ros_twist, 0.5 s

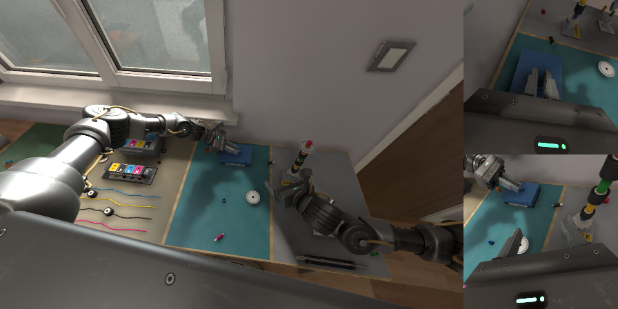R 452 -89 116, 70 43 -57, 53 -85 0, 78. L 610 99 51, 9 -84 -54, -99 -11 0, 13. Base. Head 12 53. Camera 123 15 676, 59 12 -80, 21 -98 0

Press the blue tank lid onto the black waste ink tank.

right_twist: {linear: {x: 0.000, y: 0.000, z: 0.000}, angular: {x: 0.00, y: 0.00, z: 0.00}}
right_gripper: {position: 0.078}
left_twist: {linear: {x: 0.001, y: 0.000, z: 0.001}, angular: {x: -0.01, y: 0.00, z: 0.00}}
left_gripper: {position: 0.028}
cmd_vel: {linear: {x: 0.000, y: 0.000}, angular: {z: 0.000}}
head: {pan: 0.00, tilt: 0.00}
